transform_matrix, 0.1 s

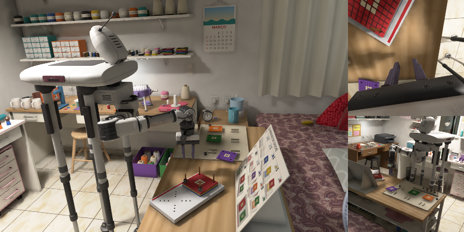R 618 -125 92, 1 -1 -100, -97 -26 0, 34. Base. Camera 923 -1232 723, -30 89 -34, 95 30 -5
matrix: 0.258 -0.966 0.006 0.618 -0.966 -0.258 -0.014 -0.125 0.014 -0.002 -1.000 0.092; gripper: 0.034
base: 0.000 0.000 0.000

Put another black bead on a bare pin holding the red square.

matrix: 0.259 -0.966 0.005 0.624 -0.966 -0.259 -0.005 -0.067 0.006 -0.003 -1.000 0.086
